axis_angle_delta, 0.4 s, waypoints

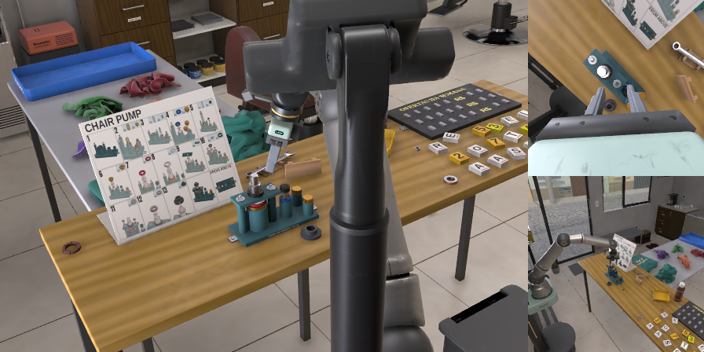R 646 -170 175, 18 20 -96, 77 -64 1, 40. Base. Camera -425 437 861, 76 -41 -51, -51 -86 -6

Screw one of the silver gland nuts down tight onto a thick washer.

position: -1.5 -12.2 -6.6; rotation: -0.50 0.34 0.80 17.3; gripper: 3.5
